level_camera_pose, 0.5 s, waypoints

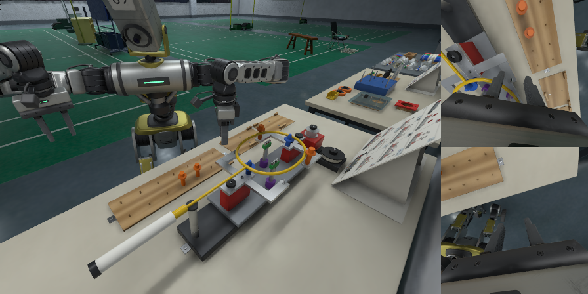R -457 312 493, 0 100 0, -76 0 -65, 42. L 14 358 555, 1 100 0, -11 0 99, 42. Base. Camera 559, 1 58 81, 100 -1 0
R386578373500600500424500435042 L504590389501600500489500599042 B500500500

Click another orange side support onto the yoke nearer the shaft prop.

L480602393500600500520500598042
